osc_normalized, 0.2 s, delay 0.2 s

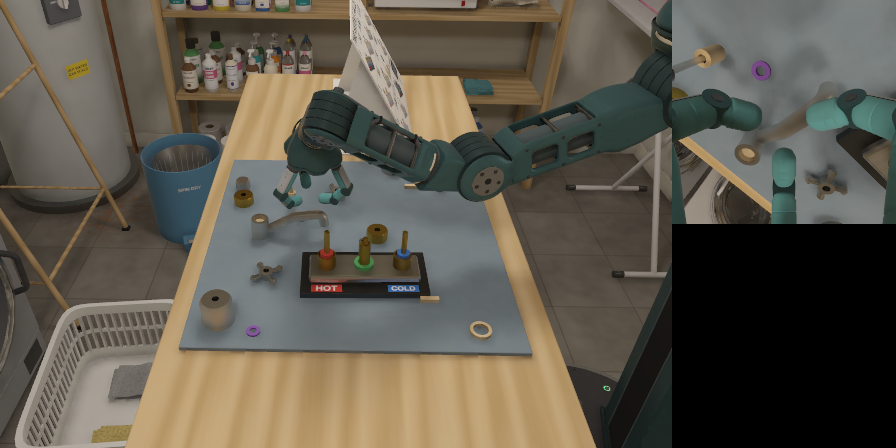R 648 161 83, 14 -16 -98, -45 87 -21, 35, tips 0 -26 136, 22 13 137, -23 13 136. Base. Camera 390 1001 680, 19 -78 -60, -97 -25 1

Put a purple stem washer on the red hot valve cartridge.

[0.029, -0.059, -0.153, 0.100, 0.060, -0.127, 0.53, 0.000, 0.000, 0.000, 0.000, 0.000, 0.000, 0.000, 0.000, 0.000, 0.000, 0.000, 0.000]
